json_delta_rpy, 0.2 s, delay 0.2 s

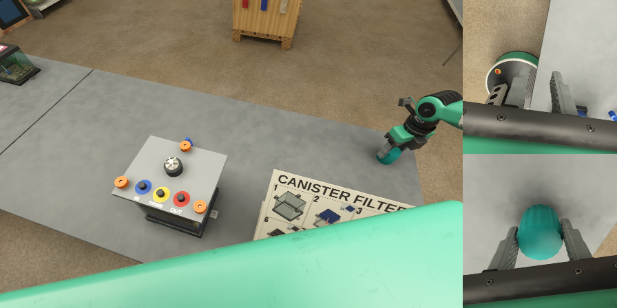R 426 -617 34, -1 0 -100, 2 -100 0, 53. L 401 502 317, -1 1 -100, 88 -48 -1, 28. Base. Camera 123 -14 636, 55 -11 -83, -19 -98 0

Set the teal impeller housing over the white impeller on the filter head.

{"right": {"position": {"x": -0.1, "y": 18.4, "z": 30.3}, "rotation": {"roll": 0.0, "pitch": 0.0, "yaw": 6.7}, "grip": 0.44}}
